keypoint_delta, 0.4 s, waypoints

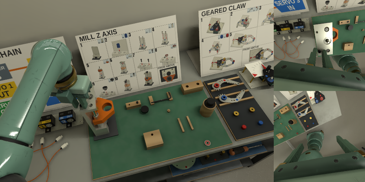R 497 311 296, 0 100 0, 100 0 2, 110. L -216 499 310, 0 100 0, 99 0 -12, 19. Base. Camera 737, -6 82 58, 100 7 0

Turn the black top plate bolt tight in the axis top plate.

L501500500489500531510500468 B500500500
